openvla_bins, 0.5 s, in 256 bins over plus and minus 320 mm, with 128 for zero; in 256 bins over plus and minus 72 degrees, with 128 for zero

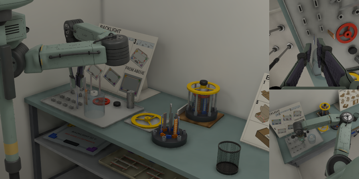R -253 -28 1945, -2 93 37, 84 -19 51, 13. Camera 827, 2 -93 -37

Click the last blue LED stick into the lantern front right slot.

128 141 133 128 128 128 28
